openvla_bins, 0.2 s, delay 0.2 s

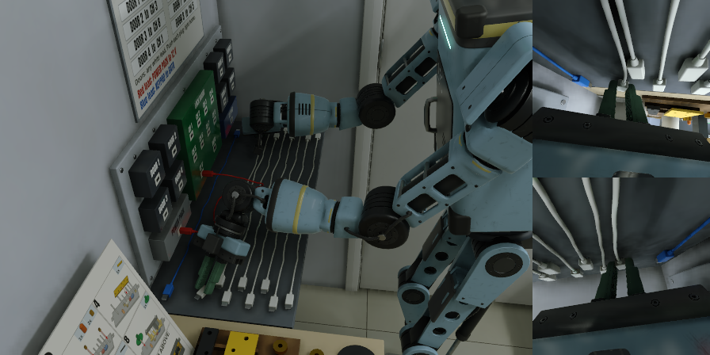R -19 -141 1561, -4 16 99, -99 10 -5, 15. L -133 235 1059, -38 93 -3, 81 31 -49, 15. Base. Camera 1630, -5 -81 -59

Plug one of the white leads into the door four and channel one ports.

137 128 107 127 107 111 0 144 116 127 130 151 144 0 128 128 128
